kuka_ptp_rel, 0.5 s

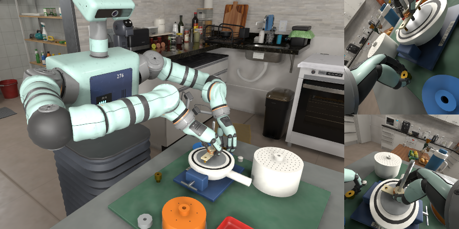R joints 88 44 -72 109 -153 78 -95, 528 25 108, 5 47 -88, 100 -10 0, 17, tips 13 22 104, 20 51 105, 6 53 105. L joints 53 57 -42 119 75 -90 71, 502 161 33, 0 0 -100, -94 34 0, 13, tips 14 -25 104, 20 -52 105, 6 -50 105. Torso joints 237. Base. Camera 848 -534 491, -59 70 -40, 76 65 0

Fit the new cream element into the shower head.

R: PTP_REL {A1 -1.93, A2 -0.32, A3 1.12, A4 -0.46, A5 -0.10, A6 -0.93, A7 -2.04}
R: GRIP(2.3)
L: PTP_REL {A1 -0.30, A2 -0.16, A3 -0.11, A4 -0.23, A5 -0.37, A6 0.31, A7 -0.25}
L: GRIP(0.5)
SET_torso({t1 1.9})
